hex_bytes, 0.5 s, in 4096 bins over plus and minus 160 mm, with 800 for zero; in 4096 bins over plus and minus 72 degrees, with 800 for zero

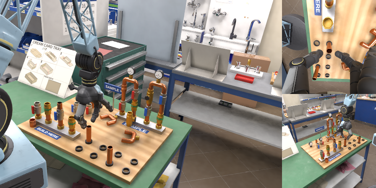R -173 584 926, -1 100 0, 48 0 88, 37, tips 0 -31 176, 30 123 159, 0 29 178, -30 124 157. Base. Camera 718, 4 42 90, 100 -9 0

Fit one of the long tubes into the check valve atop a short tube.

7F87F995B7F77F7802C858008128038007F18088007EA80380080F7FC800800800
